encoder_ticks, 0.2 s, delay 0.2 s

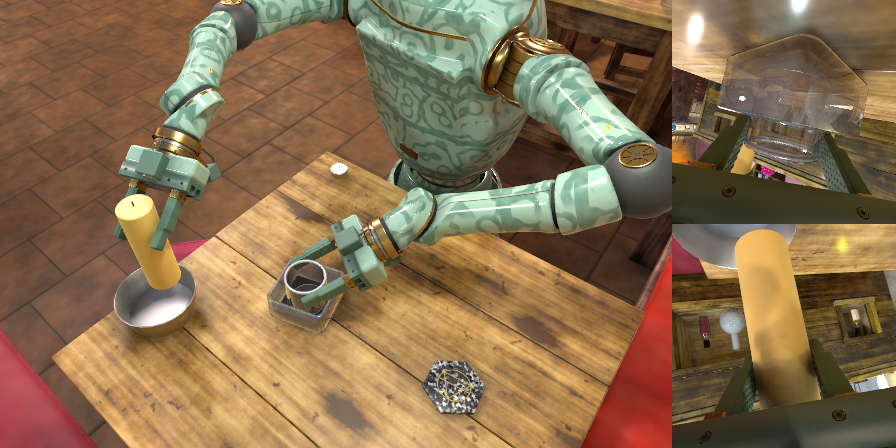R joints 115 1 -92 54 -130 45 -153, 804 87 187, 75 44 -50, -51 86 -1, 49. L joints -54 119 48 125 6 -41 113, 626 217 63, 84 -36 -41, 40 92 0, 67. Torso joints 137. Camera 878 628 690, -42 -55 -72, -77 63 -2
3354,2057,1006,2662,574,2555,302,49,1438,3397,2598,3466,2121,1583,3335,67,137

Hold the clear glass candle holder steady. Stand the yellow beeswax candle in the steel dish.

3296,2042,980,2607,523,2502,363,39,1442,3396,2596,3468,2124,1581,3332,57,136
